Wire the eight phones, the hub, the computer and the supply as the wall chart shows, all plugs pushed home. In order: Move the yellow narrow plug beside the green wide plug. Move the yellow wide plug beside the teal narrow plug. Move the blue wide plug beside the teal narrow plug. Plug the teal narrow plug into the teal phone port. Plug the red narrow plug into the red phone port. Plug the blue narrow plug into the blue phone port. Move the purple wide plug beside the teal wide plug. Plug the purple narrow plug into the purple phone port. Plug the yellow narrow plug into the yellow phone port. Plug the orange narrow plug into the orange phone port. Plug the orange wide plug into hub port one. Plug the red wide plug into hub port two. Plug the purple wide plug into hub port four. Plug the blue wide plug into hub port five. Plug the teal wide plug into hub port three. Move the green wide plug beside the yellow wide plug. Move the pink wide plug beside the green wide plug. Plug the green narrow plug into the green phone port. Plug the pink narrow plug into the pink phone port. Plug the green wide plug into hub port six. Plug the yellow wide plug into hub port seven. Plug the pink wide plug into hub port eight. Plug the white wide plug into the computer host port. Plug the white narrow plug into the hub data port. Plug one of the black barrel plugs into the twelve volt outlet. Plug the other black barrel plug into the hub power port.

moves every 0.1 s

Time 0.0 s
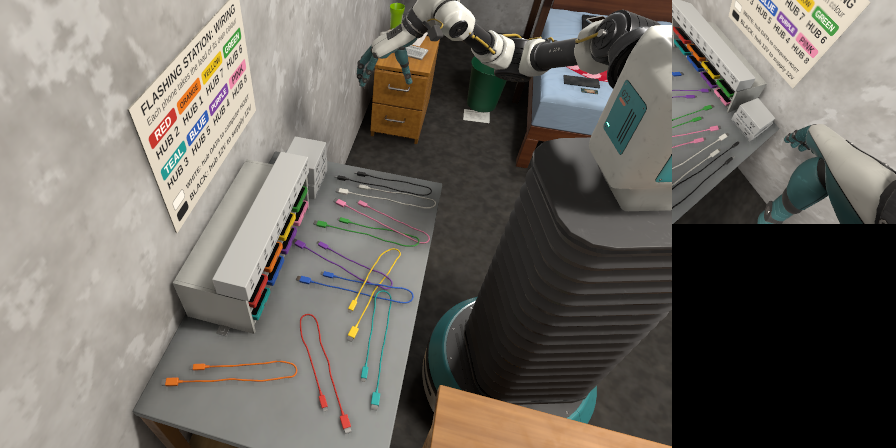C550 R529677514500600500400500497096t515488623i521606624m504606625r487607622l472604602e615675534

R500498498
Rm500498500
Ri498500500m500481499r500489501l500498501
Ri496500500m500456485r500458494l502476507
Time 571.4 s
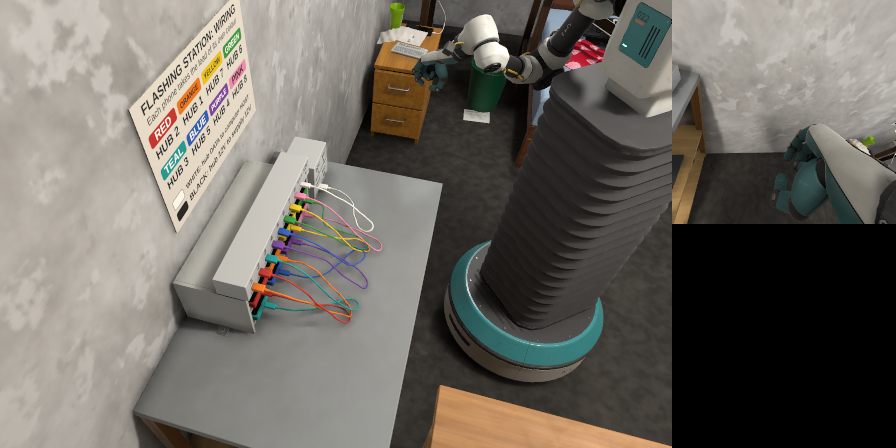C550 R562705547488599488431500572011t518529606i518565608m507544574r490540566l479539559e648700564

R500525499e501522504
R500523498e500521504
R500520498e498520505
R501519499e498520506
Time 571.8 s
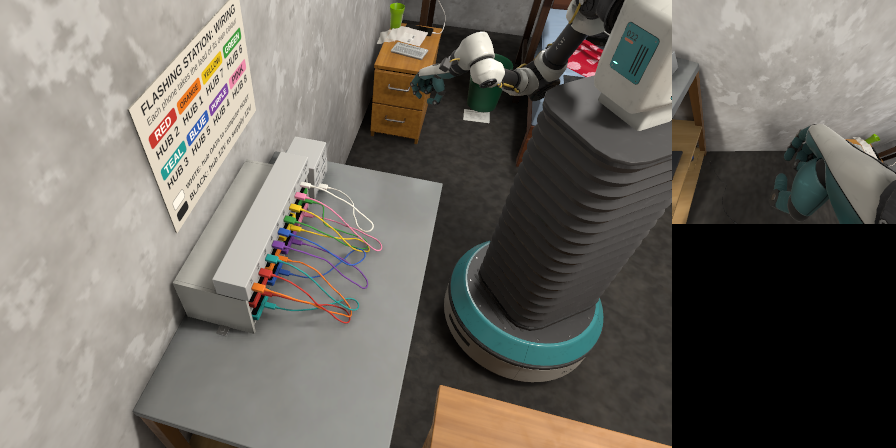C550 R562717547488599488431500572011t518529606i518565608m507544574r490540566l479539559e648710565

R501521499e498520506
R500522499e498520506
R500521498e498520506
R500522498500500499500e498520506
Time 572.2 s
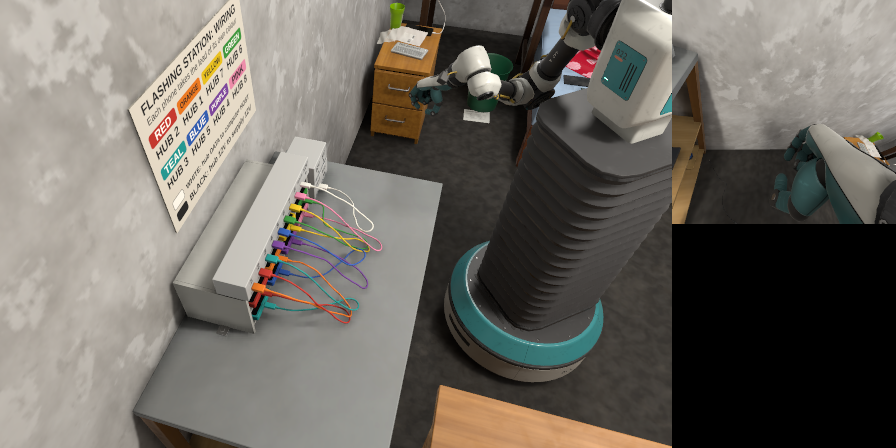C550 R562727547488599488431500572011t518529606i518565608m507544574r490540566l479539559e648719566

R500521499e498519506
R500518499e498517507
R501518499e499517507
R501519499e499517508
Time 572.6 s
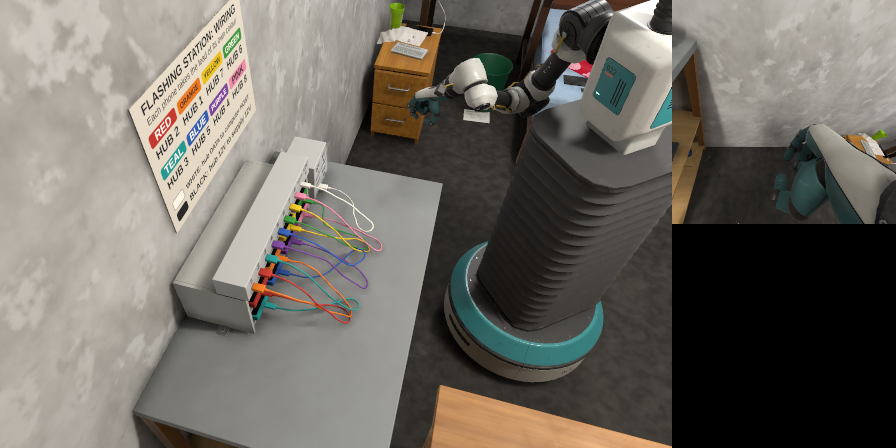C550 R562736547489599488431501572011t518529606i518565608m507544574r490540566l479539559e647727568

R501519499e499517508
R500520499e499517508
R500518499e497517508
R501519499e498517509
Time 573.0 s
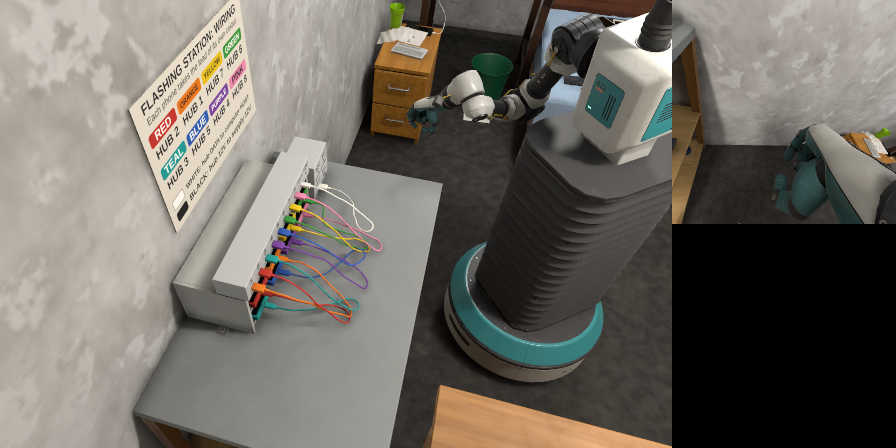C550 R562744547489599488431501572011t518529606i518565608m507544574r490540566l479539559e646735570

R501520499e498517509
R501521499e498517510
R500521499e497517510
R500521499e497517510
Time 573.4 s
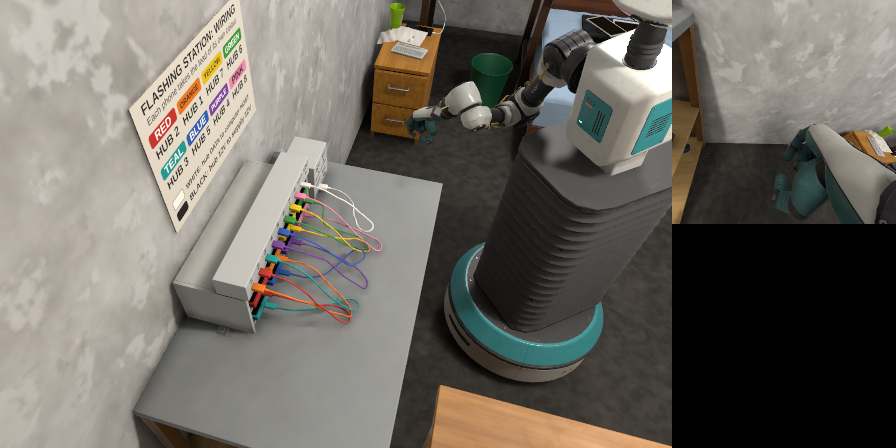C550 R562754547489599488431501572011t518529606i518565608m507544574r490540566l479539559e646743573

R500520498e496516510
R501521498501500500500e497517508
R501525499501500499500e498519506
R501527499501500498500e498519506
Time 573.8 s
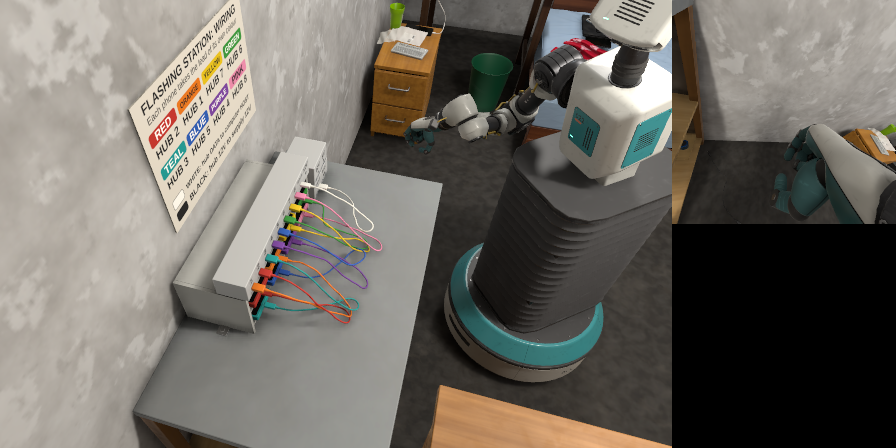C550 R562764547490599489431501572011t518529606i518565608m507544574r490540566l479539559e645751575

R502530499501500497500e499519504
R503532500502500496500e500521502
R503533500502500496500e501521502
R503532500502500497500e501520502
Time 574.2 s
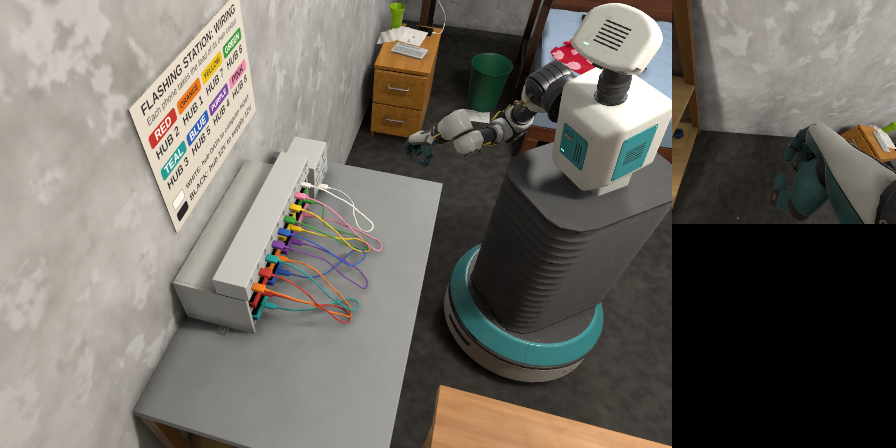C550 R563776548494599491431503572011t518529606i518565608m507544574r490540566l479539559e645760575

R504531500501500497500e500520504
R504533500501500496500e500521503
R504533500502500496500e500521502
R504534500502500496500e501522501
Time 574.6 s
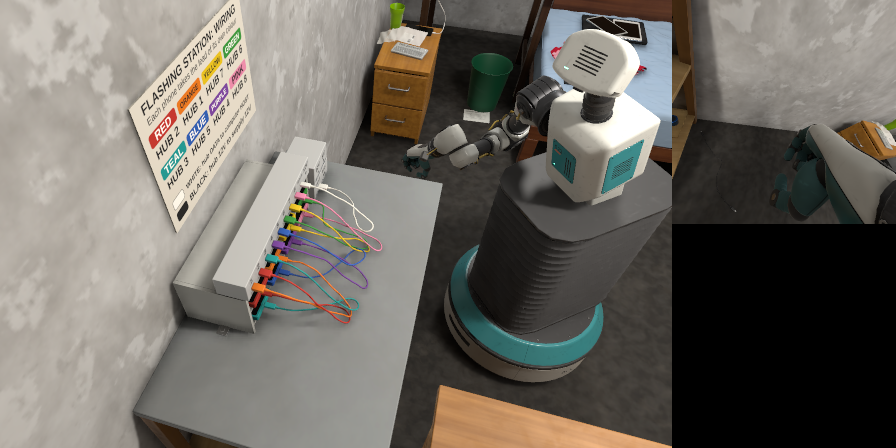C550 R564792548500600493431505572011t518529606i518565608m507544574r490540566l479539559e645769575

R505534501502500496500e500521502
R505533501502500496500e500520503
R506533501502500496500e499520504
R505530501502500496500e496518508
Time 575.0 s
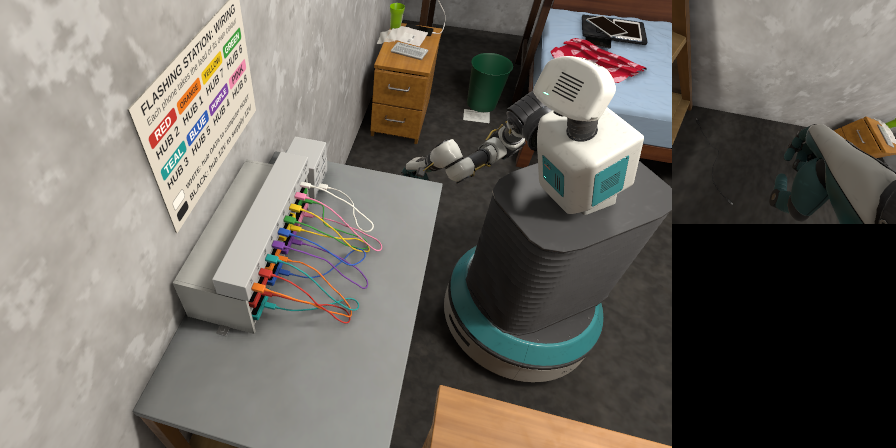C550 R566807549506600496432507573011t518529606i518565608m507544574r490540566l479539559e645779576

R505525501501500497500e493514512
R504519500501500498500e495511509
R503514500501500498500e498508503
R502507500e499504500
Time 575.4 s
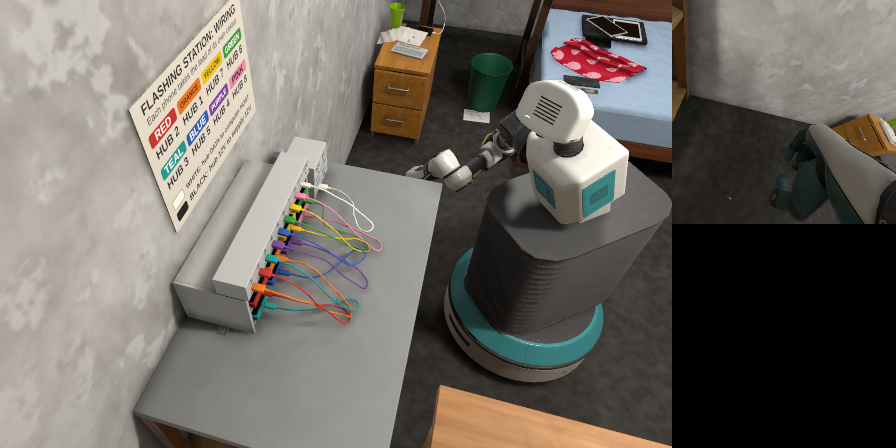C550 R568816549510599497432509573011t518529606i518565608m507544574r490540566l479539559e644784579

hold
hold
hold
R501502500
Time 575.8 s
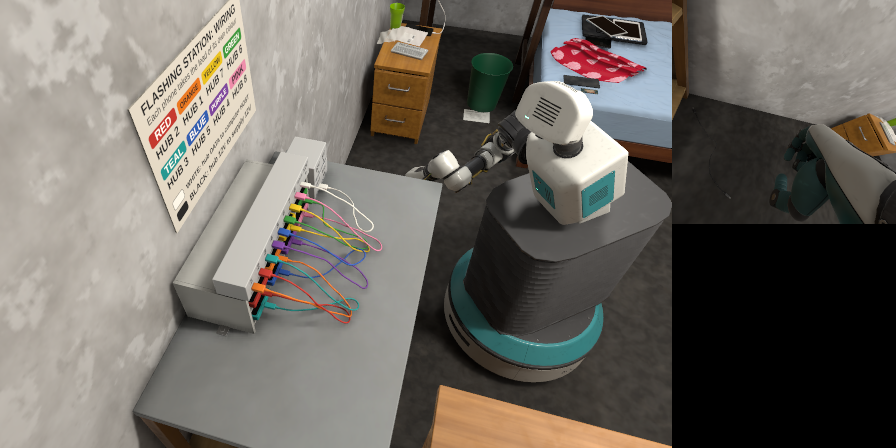C550 R568817550511599498432509573011t518529606i518565608m507544574r490540566l479539559e644784579

R502510500501500499500e500508498
R504523500502500497500e499517498
R506531500502500495500e499521500
R505527501502500496500e498516503
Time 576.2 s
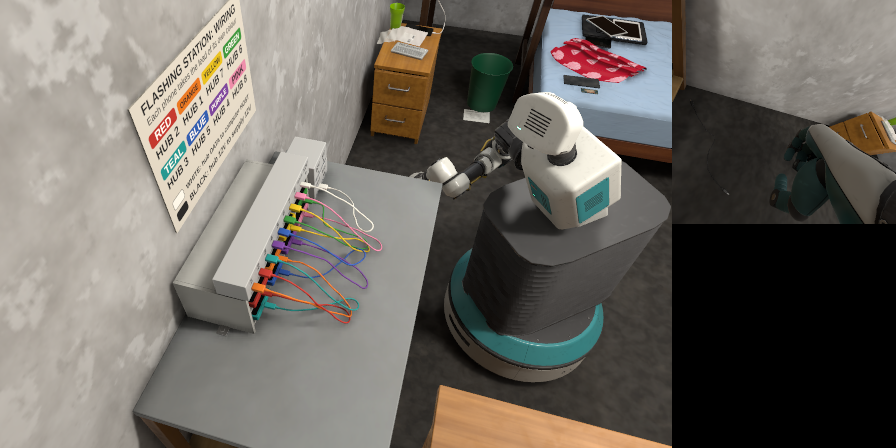C550 R569826550515599499433511573011t518529606i518565608m507544574r490540566l479539559e644790578

R503514501e499508502
hold
R502499499500500500500
hold
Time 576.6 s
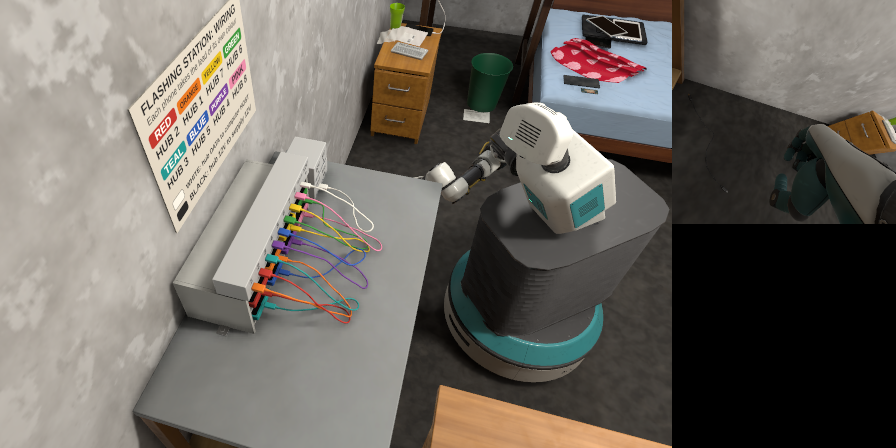C550 R570829550516599500433511573011t518529606i518565608m507544574r490540566l479539559e644793578

R501500500
hold
B498497504
B494490514
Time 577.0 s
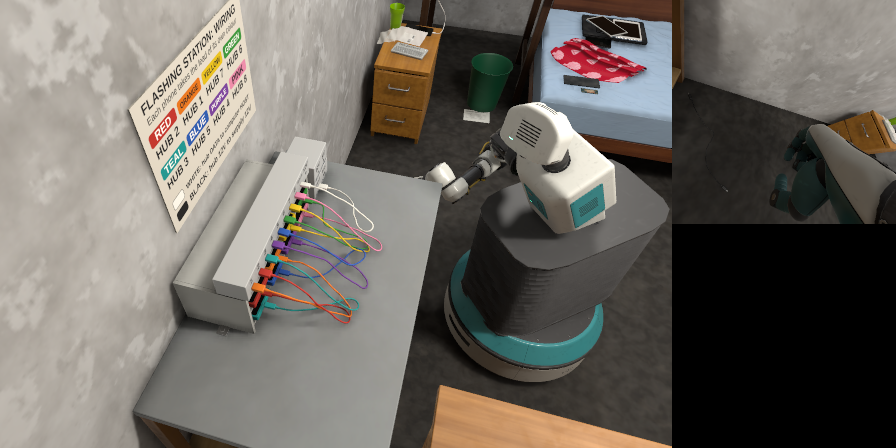C550 R570829550516599501432511573011t518529606i518565608m507544574r490540566l479539559e644793579

B489481526
B485473536
B481466546
B479462553
